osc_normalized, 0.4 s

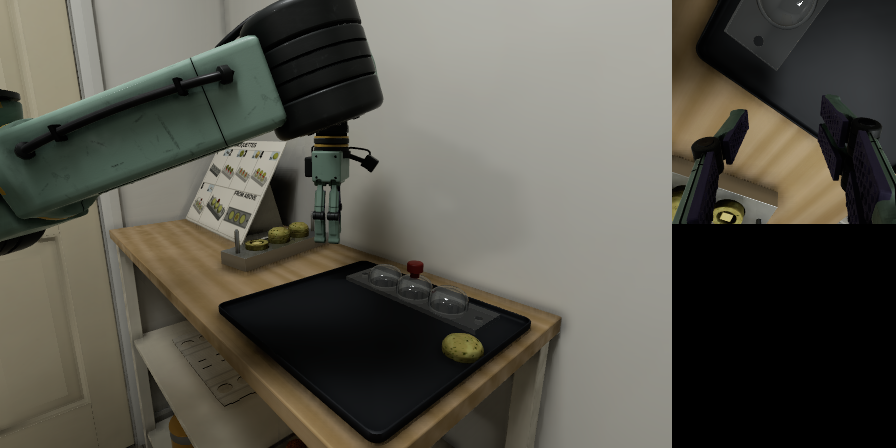R 713 49 108, 0 0 -100, -78 -63 0, 61. Base. Camera 298 -487 281, 60 76 -23, 78 -62 0

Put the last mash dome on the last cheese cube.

[-0.026, -0.470, -0.037, -0.003, -0.001, -0.439, -0.01, 0.000, 0.000, 0.000]
